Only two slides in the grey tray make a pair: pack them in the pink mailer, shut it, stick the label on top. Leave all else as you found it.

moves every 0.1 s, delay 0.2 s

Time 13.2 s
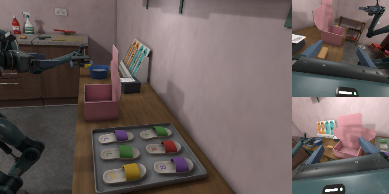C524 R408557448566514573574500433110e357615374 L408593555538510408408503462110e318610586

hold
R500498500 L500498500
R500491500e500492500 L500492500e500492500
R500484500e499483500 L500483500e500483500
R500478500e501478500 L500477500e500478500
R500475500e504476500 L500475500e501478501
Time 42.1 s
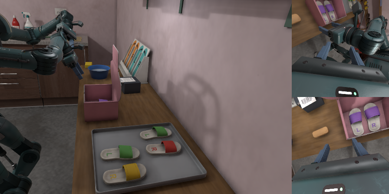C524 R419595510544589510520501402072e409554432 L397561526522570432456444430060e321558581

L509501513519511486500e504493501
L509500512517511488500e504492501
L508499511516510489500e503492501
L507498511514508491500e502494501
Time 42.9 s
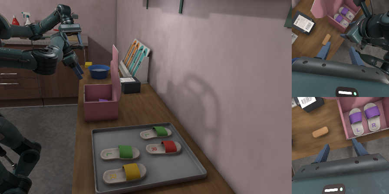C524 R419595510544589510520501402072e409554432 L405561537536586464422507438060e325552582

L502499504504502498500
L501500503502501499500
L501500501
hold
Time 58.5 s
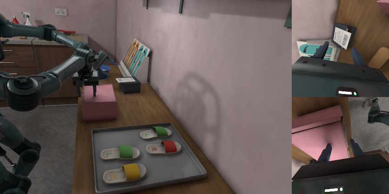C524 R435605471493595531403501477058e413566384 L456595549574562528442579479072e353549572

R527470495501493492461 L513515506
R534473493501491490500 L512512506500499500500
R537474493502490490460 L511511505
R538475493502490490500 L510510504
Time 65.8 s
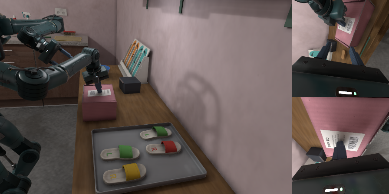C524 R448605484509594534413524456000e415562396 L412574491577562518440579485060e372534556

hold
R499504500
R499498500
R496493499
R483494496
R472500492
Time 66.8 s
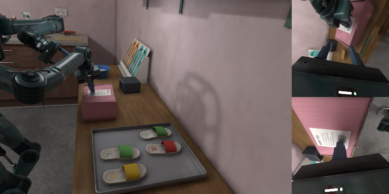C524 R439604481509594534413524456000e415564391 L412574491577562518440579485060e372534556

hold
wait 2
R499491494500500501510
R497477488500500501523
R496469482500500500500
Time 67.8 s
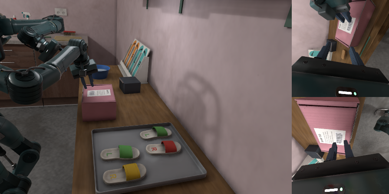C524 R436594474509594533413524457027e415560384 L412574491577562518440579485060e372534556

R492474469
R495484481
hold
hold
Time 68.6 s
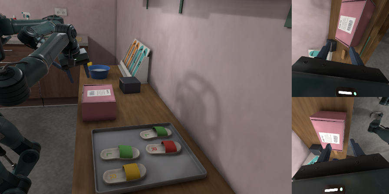C524 R432580458509594534413524457060e413554371 L412574492577562518440579485060e372534556

hold
hold
hold
hold
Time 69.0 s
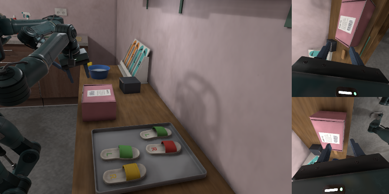C524 R432580458509594533413524457060e413554371 L412574491577562518440579485060e372534556

hold
hold
hold
hold
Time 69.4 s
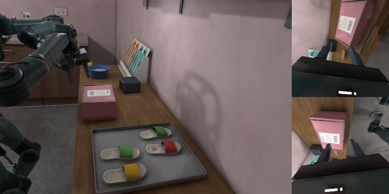C524 R432580458509594533413524457060e413554371 L412574491577562518440579485060e372534556

done
